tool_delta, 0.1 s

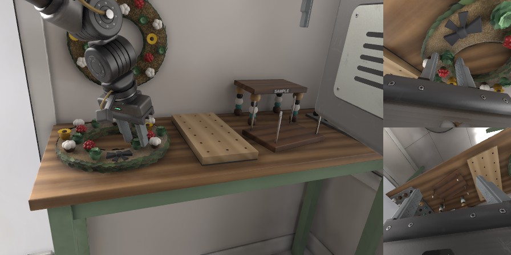R 289 -7 602, 0 100 0, -100 0 -8, 110. L -120 276 604, 15 94 31, -90 0 43, 36. Camera 328, 2 37 93, 100 -5 0

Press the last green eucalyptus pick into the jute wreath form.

R500500500 L497500489500500500507
